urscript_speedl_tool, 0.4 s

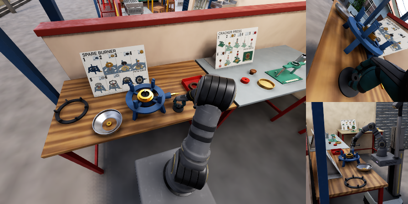R 169 614 472, 0 100 0, -90 0 44, 18, tips 13 24 104, 19 54 105, 3 54 105. Base. Camera 1456, 0 77 64, 100 0 0

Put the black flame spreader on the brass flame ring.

speedl(in_tool([0.001, 0.009, -0.186, 0.00, 0.00, 0.06]), a=5)
rq_move(246)
set_thumb([0.000, 0.000, 0.000])
set_index([0.000, 0.000, 0.000])
set_middle([0.000, 0.000, 0.000])
set_base([0.000, 0.000, 0.000])
